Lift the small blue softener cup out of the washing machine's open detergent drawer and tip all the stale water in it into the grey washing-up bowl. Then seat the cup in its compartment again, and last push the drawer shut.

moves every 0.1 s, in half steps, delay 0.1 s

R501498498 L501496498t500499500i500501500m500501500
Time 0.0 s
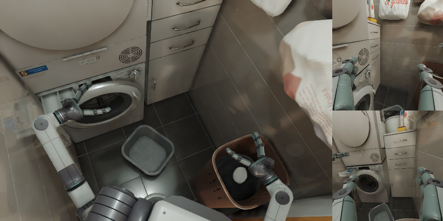C565 R599733327450507587587507549126t500425646i512574647m488574647e591742189 L447730373579507561561500421126t500575645i512426647m488426647e455741259

R496490502500498500500 L500496500499496502500t500494500i500506500m500506500
R487476508497494500500 L498496503497488500500t500488500i500512500m500512500
R472452517493488500500 L493494510493478502500t500488500i500512500m500512500
R459430524490482497500 L489492514490468503500t500490500i500511500m500511500
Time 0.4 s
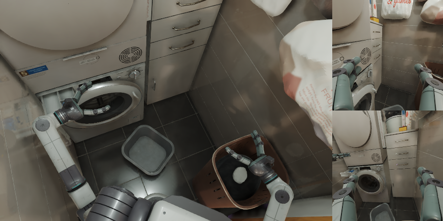C565 R597730328448508585585508551126t500425646i512574647m488574647e592743190 L446730374576508565565499424114t500566646i512435647m488435647e455742258

R449412531488476496500 L486488519488456506500t500493500i500511500m500511500
R444404535487474498500e539512604 L480486523484444505500t500495500i500511500m500511500
R441398538485474496500e540504623 L476482525481438506500t500495500i500511500m500511500e562512481
R440392540486472495500e544492638 L472476527479434504500t500494500i500511500m500511500e572512501
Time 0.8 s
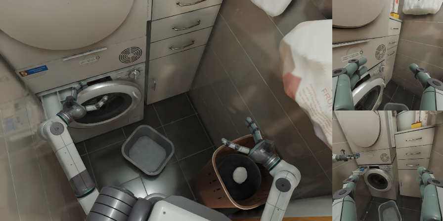C565 R586713335435516574576512564126t500425646i512574647m488574647e599745206 L442729379551518584586495449091t500557646i512448647m488448647e463743253

R443390539485470494500e548476646 L470470527476432505500t500493500i500511500m500511500e578510526
R447394540485470494500e542462650 L468468526475432504500t500492500i500512500m500512500e581506551
R446390539486470492500e537446653 L466464525474432501500t500491500i500512500m500512500e585500579
R448392539487472490500e529430647 L465462524473434500500t500491500i500512500m500512500
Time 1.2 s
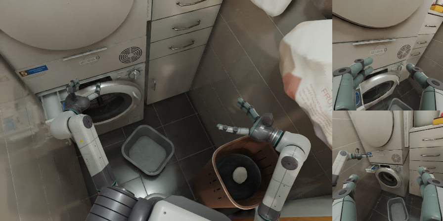C565 R574691343422527557562516577126t500425646i512574647m488574647e608741236 L434724384507534594600493495070t500549646i512462647m488462647e477745257

R450386540487470490500e522414644 L463458522470434497500t500491500i500512500m500512500
R453386539488470489500e515398636 L462454521468436493500t500491500i500513500m500513500
R454386538490470490500e522384624 L459448522467436490500t500489500i500512500m500512500
R454382538490470487500e533364612 L456442522467436488500t500488500i500506500m500506500
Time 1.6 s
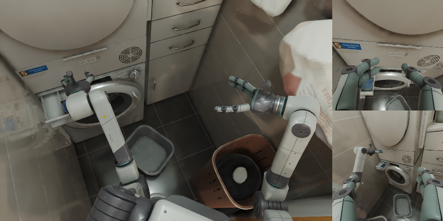C565 R563669352415538536545520587126t500425646i512574647m488574647e613724265 L425716389469554578591493541044t500538646i512476647m488476647e490742279

R461388536490472487500e540356593 L456440519468440483500t500487499i500505499m500505499
R468392533492472487500e529352577 L455432516467442480500t500487499
R475412526494478491500e515370556 L458434513471448478500t500495499i500505499m500505499
R482434517498484493500e512398534 L463440510477458480500t500487495i500512496m500512496
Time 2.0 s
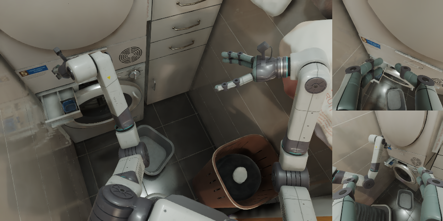C565 R555648359413548515528523593126t500425646i512574647m488574647e619695286 L415705393450573546565497576023t500523645i512482646m488482646e489728309

R492460507500492497500e510438517 L471452506483470482500t500497500i500500501m500500501
R500482497e505474506 L480464503490480487500t500491498i500504499m500504499e486442552
R504492495500500500500 L490476500493488492500t500485494i500509496m500509496e498460533
L498488499t500502502i500496501m500496501
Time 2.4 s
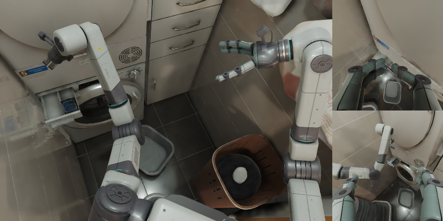C565 R553641361414550509524523594126t500425646i512574647m488574647e621681290 L409696394452583527548499588009t500514643i512488645m488488645e483712325

hold
hold
hold
hold
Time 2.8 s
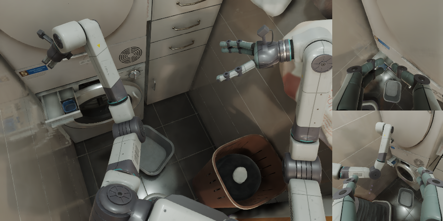C565 R553641361414550509524523594126t500425646i512574647m488574647e621680290 L409696395452584526548500588016t500517646i512484646m488484646e483710327

Lt500501500i500499500m500499500
R502496494 L505494494
R503496492
L502494494
hold
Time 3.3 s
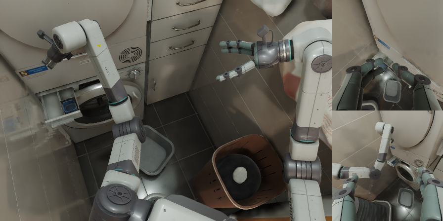C565 R553641361414550509524523594126t500425646i512574647m488574647e621681290 L410696394452584526548500588018t500519646i512483647m488483647e484710327

hold
hold
R502500497 L501500498
R502506497e500506503 L502506497e508504506
R502516497e502518504 L502516497e514512508
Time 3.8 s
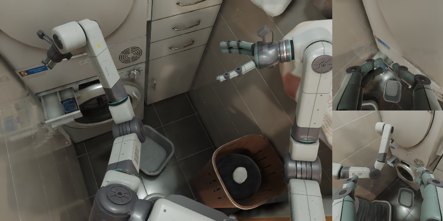C565 R553641361414550509524523594126t500425646i512574647m488574647e622681290 L409696394452584526548500588019t500519646i512483647m488483647e484711327

R502528497e501528506 L502524497e514522511
R501532498e502536507 L503530500e512530511
R501540498e504544508 L501538498e512538511
R502546497e504550508 L502546497e513544510
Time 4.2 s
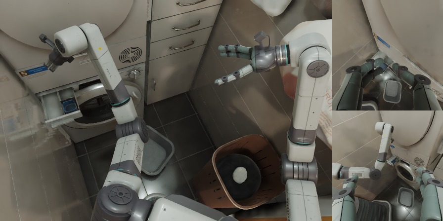C565 R553647361414550509524523594126t500425646i512574647m488574647e622687291 L410701394452584526548500588019t500519646i512483647m488483647e487715328

R502552497e505556506 L501552496e515546506
R502546497e504550508 L501544498e511542508
R501542496e503548510 L502540497e509542512
R501538496e503546512 L501536496499498502500e508542513
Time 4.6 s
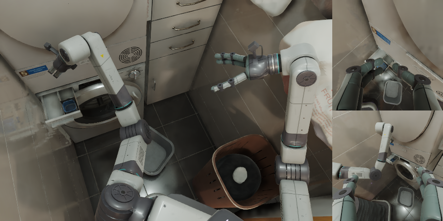C565 R553658362414550509524524594126t500425646i512574647m488574647e623698292 L410712395452584526548500588019t500519646i512483647m488483647e489725330

R500540497e503548512 L501540496e508544513
R501540498499500502500e504548511 L501540498500500500500e506546512
R502542497e504550511 L501542498e506546512
R502540497e506548512 L502540497e508544513
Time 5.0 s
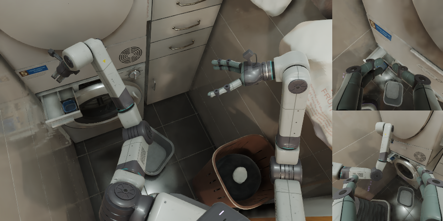C565 R553667362414550509524524594126t500425646i512574647m488574647e624708294 L410721395451583525547501588019t500519646i512483647m488483647e491734332

R501538496e505546514 L502536497e506544515
R501542496e505550514 L501540496e506546515
R502542497e505550514 L500540497e506546515
R501538498e505548514 L501538498e506546515
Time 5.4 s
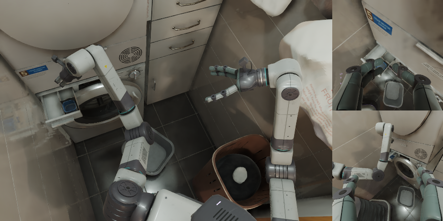C565 R553676362414550509524524594126t500425646i512574647m488574647e626719296 L410731395451584526547501588019t500519646i512483647m488483647e493744334

R502536497e505546516 L502536497e505546516
R502542497e506552515 L501540496e507548518
R502542497e507550518 L500540497499500502500e507548518
R500542497e507550518 L501540498e507548518
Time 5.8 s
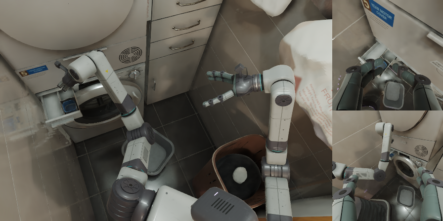C565 R554685362414550509524524594126t500425646i512574647m488574647e627730299 L410740394451584526547501588019t500519646i512483647m488483647e494754338

R501540496e507550518 L501538498e506548519
R501542496e507552518 L502540497e506550519
R502540497e507552518 L501540496e506550519
R502542497e508552519 L501542496e506552519
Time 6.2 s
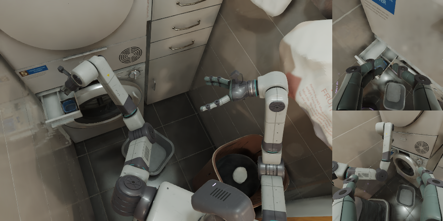C565 R554695362414550509524524594126t500425646i512574647m488574647e629741302 L410749395451583525547501588019t500519646i512483647m488483647e495764341

R502540497e507552520 L501540498e506548522
R501540496e507552520 L501540498e505550524
R501538496e506550522 L501538498e505548524
R501538496e509550522 L501536496e505548524
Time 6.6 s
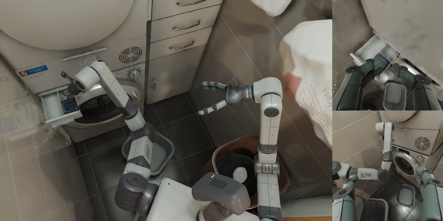C565 R554704362414550509524524594126t500425646i512574647m488574647e630752306 L410758395451583525547501588019t500519646i512483647m488483647e496774346

R501536496e509550522 L501536496e505548526
R501536496e510548523 L501536496e505548526
R499538494e510550523 L501538496e506548529
R499534494e511548526 L501534496501500498500e504546531
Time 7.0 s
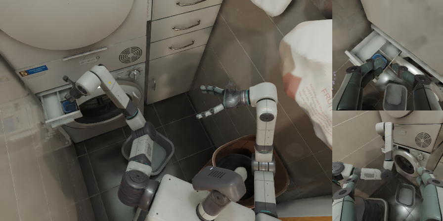C565 R554712362414550509524524594126t500425646i512574647m488574647e632762311 L410766395451583525547501588019t500519646i512483647m488483647e497784351

R500526493e508542529 L501526496e501542536
R500518493e509530524 L499516494e502532531
R500508493503500500500e509516514 L501506496e506514519
R500496490e508502503 L499496494e510500507
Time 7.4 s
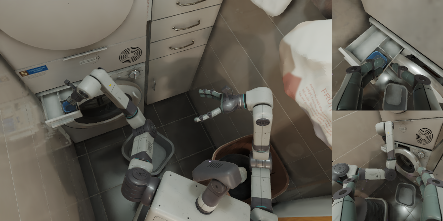C565 R553719362414550509524524594126t500425646i512574647m488574647e635771316 L410773394452584525548501588019t500519646i512483647m488483647e498792358

hold
hold
L503500500500500500500
R503502500
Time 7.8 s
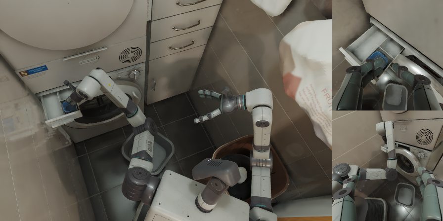C565 R553718361414550510524523594126t500425646i512574647m488574647e636771317 L409773394452584526547500588019t500519646i512483647m488483647e498792359

L501498498
L494504498500498500500
L483510500500494497500e505492504
L477522500498486493500e512480511
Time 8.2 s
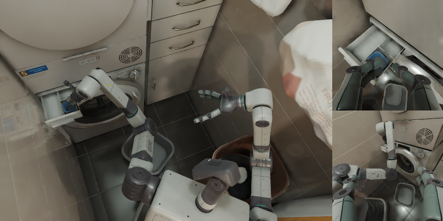C565 R553718361414550510524523594126t500425646i512574647m488574647e636771317 L408774394452584525546500589019t500519646i512483647m488483647e498791359

L476530502497480490500e518474513
L480538503497478490500e519476512
L486538502496482492500e512488504
L493538500496488495500
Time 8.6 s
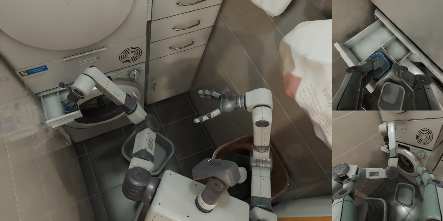C565 R553718361414550510524523594126t500425646i512574647m488574647e636771317 L404781395455587518534499594019t500519646i512483647m488483647e501787362

L497532498498494499500
L500526497
L500522497
L501516496
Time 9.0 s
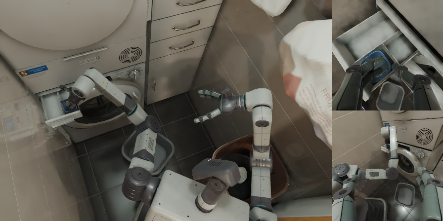C565 R553718361414550510524523594126t500425646i512574647m488574647e636771317 L403788395455588514531500595019t500519646i512483647m488483647e502788361

L500512493
L501510488
L501512488t500498500i500502500m500502500
L504510495t500495500i500505500m500505500
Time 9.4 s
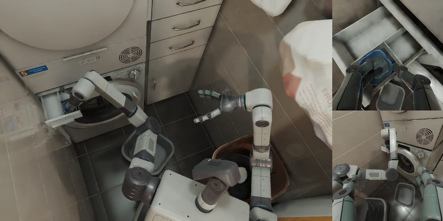C565 R553718361414550510524523594126t500425646i512574647m488574647e636771317 L402791394455588515530500595017t500518645i512483647m488483647e502790359

L506504502
L506502505t500496501i500505500m500505500
L505500506t500497501i500505500m500505500
L506500505t500503501i500505500m500505500
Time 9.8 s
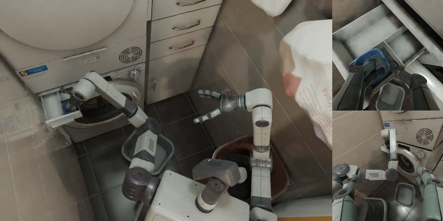C565 R553718361414550510524523594126t500425646i512574647m488574647e636771317 L402792394455588515530499595005t500510645i512487647m488488647e503791359

Lt500497499i500505498m500504498
L504494501t500486492i500514493m500513493
L506486502t500475484i500522488m500521488
L506472502t500472481i500525486m500524487
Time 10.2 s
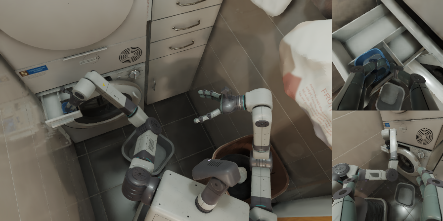C565 R553718361414550510524523594126t500425646i512574647m488574647e636771317 L403792395455588515530500595002t500508644i512488647m488490646e503790359

L504456501t500474484i500524487m500522489
L502442497t500480489i500520490m500517492
R504498495 L502434497t500482491i500519491m500516493
L502438497e494460521
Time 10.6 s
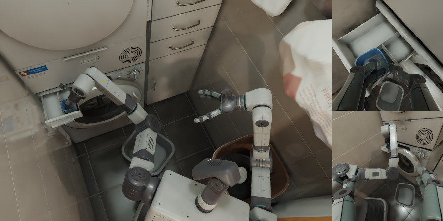C565 R553718361414550510524523594126t500425646i512574647m488574647e636771317 L403783395455588514530500595001t500507643i512488647m488490646e502787361

L501450498t500479488i500521489m500518491e507454520
L501470498t500476485i500524488m500521490e510468513
R501496498 L502484497t500473483i500526486m500523488
hold
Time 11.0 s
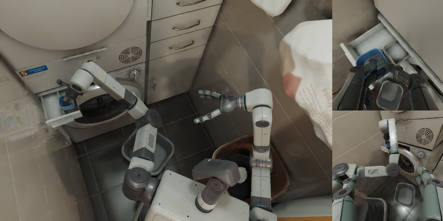C565 R553719361414550510524523594126t500425646i512574647m488574647e636771317 L403775395455588515531500595001t500508644i512489647m488491646e502778365

Lt500477487i500523489m500519491
L501496498t500482490i500519491m500515493
hold
L501496498
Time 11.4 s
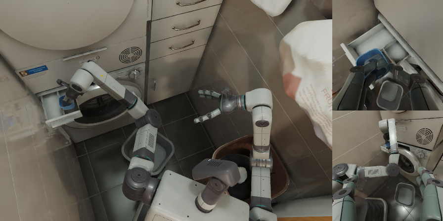C565 R553718361414550510524523594126t500425646i512574647m488574647e636771317 L403775395455588515531500595001t500508644i512488647m488490646e502778365

L503496500
hold
hold
hold
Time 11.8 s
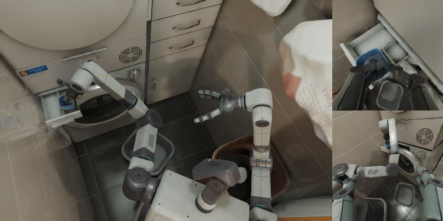C565 R553718361414550510524523594126t500425646i512574647m488574647e636771317 L403775396455588515531500595001t500508644i512488647m488490646e502778365

L516494502
L534494505500502500500
L558492513500504500500
L575490517499506502500e562498487
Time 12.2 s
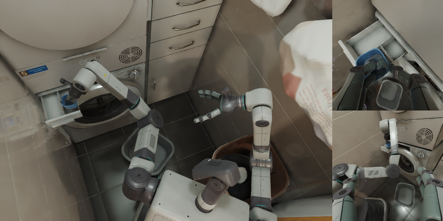C565 R553718361414550510524523594126t500425646i512574647m488574647e636771317 L408775397456588515531500595001t500508644i512488647m488490646e504778365

L595490524499506502500e587490481
L607492528499506502500e588496473
L612494527498508503500
L616498529498508503500
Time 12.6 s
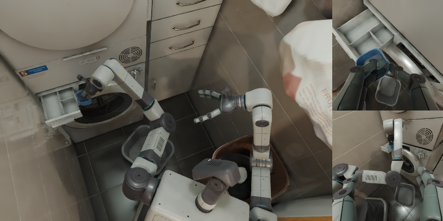C565 R553718361414550510524523594126t500425646i512574647m488574647e636771317 L427774402455588516536501593001t500508644i512488647m488490646e519777361

L616500529499508504500
L612500527498508506500e552526457
L614504528498508506500e547526458
L614508528496508505500
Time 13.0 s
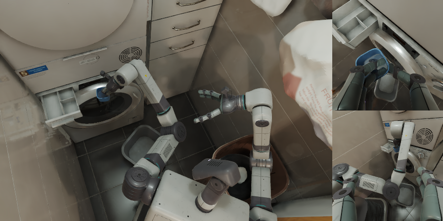C565 R553718361414550510524523594126t500425646i512574647m488574647e636771317 L453775410452586518542504591001t500508644i512489647m488490646e536783350

L614510528496510505500e540520460
L616510529499510504500e522530464
L616514529499508504500e510536467
L612516527499508504500t500481490i500521489m500517492e499534474
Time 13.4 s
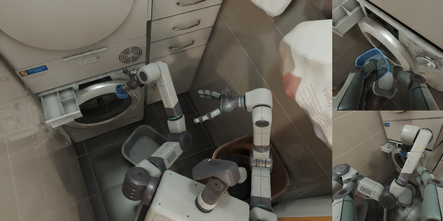C565 R553719361414550510524523594126t500425646i512574647m488574647e636771317 L474778416451585520547507588001t500508644i512489647m488490646e541787344

L612520527498510503500m500516492e496532479
L608522526499510502500m500517492e498522483
L608526526500510500500t500478487i500523488m500519490e501516486
L611528526500510500500t500478488m500519491e502510487
